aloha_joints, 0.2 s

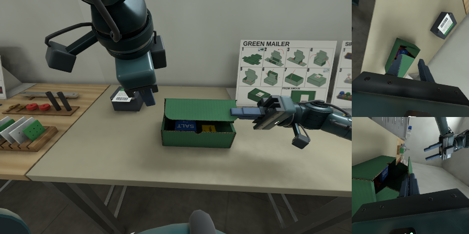R joints 83 59 -92 100 0 56 -33, 440 -99 154, -10 99 0, -40 -5 92, 2. L joints 149 35 -108 123 -70 81 13, 373 114 240, 50 6 -86, 80 35 49, 43. Torso joints 342. Base. Head 9 38. Camera 114 13 382, 78 12 -62, 15 -99 0
[2.607, 0.605, -1.879, 2.151, -1.227, 1.412, 0.229, 0.39, 1.446, 1.035, -1.609, 1.740, 0.008, 0.971, -0.577, 0.02, 0.342, 0.000, 0.000, 0.000, 0.151, 0.670]

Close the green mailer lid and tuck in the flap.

[2.607, 0.604, -1.879, 2.151, -1.227, 1.412, 0.229, 0.39, 1.363, 1.028, -1.541, 1.729, -0.031, 0.968, -0.829, 0.00, 0.342, 0.000, 0.000, 0.000, 0.150, 0.669]
